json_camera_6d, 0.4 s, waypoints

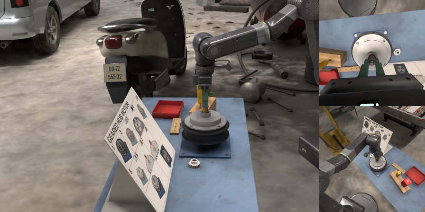R 171 -11 1650, 4 92 38, -13 38 -92, 18. Base. Camera 806, -4 -92 -38
{"arm": {"position": [0.171, -0.011, 1.650], "rotation": [0.991, 0.007, -0.132, -0.125, 0.382, -0.916], "gripper": 0.018}, "base": [0.000, 0.000, 0.000]}

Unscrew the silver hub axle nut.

{"arm": {"position": [0.171, -0.011, 1.650], "rotation": [0.991, 0.007, -0.134, -0.126, 0.382, -0.916], "gripper": 0.030}, "base": [0.000, 0.000, 0.000]}
